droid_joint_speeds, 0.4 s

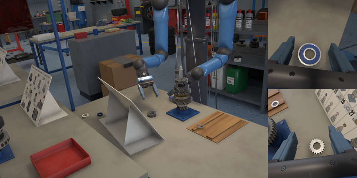R joints 11 -1 102 37 -66 130, 565 -184 129, 63 44 -64, 57 -82 0, 71. L joints -27 -3 92 49 -80 97, 335 -103 60, -20 -74 -64, -97 26 0, 77. Torso joints 707. Base. Camera 1784 224 695, -86 -35 -37, -34 93 -11

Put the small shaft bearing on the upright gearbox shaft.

[0.00, 0.00, 0.00, 0.00, 0.00, 0.00, 0.25, 0.00, 0.02, -0.13, 0.02, 0.07, -0.09, 0.18, 0.000, 0.000, 0.000, 0.000]
